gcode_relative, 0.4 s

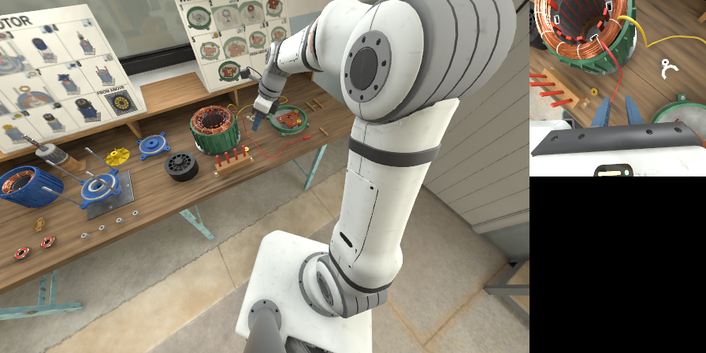R 463 345 875, -13 30 -94, 99 0 -14, 27. Camera -10 170 1316, 51 16 -84, 29 -96 0

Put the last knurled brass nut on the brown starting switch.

G91 G1 X-52.4 Y14.1 Z-12.0 A5.4 B-5.5 C28.4 S26.7
